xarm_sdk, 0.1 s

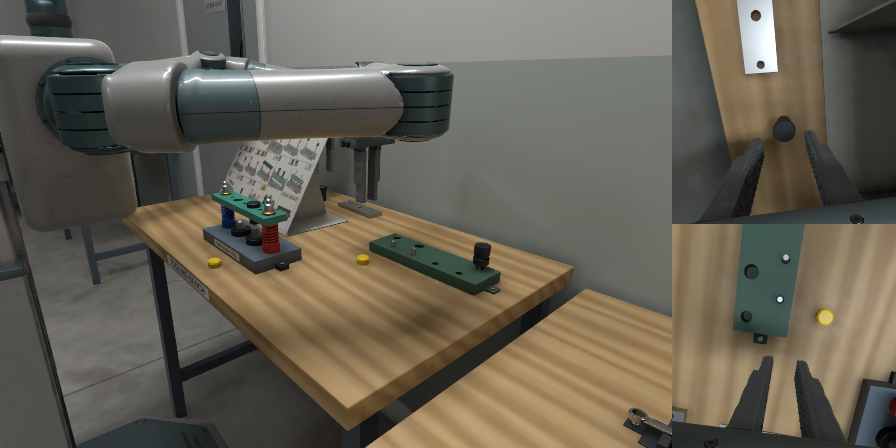R 604 -175 133, 0 0 -100, -100 -6 0, 26. L 760 236 109, 0 0 -100, -100 -6 0, 48. Base. Camera -17 -908 399, 55 76 -33, 81 -59 0
right.set_servo_cartesian([604.2, -174.9, 133.0, 179.9, 0.0, -86.5])
right.set_gripper_position(172)
left.set_servo_cartesian([760.4, 236.4, 108.6, 179.8, 0.3, -86.6])
left.set_gripper_position(320)
base.move(0.0, 0.0, 0.0)

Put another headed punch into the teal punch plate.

right.set_servo_cartesian([604.0, -174.9, 133.1, 179.9, 0.0, -86.5])
left.set_servo_cartesian([761.6, 236.3, 104.1, 180.1, 0.3, -86.6])
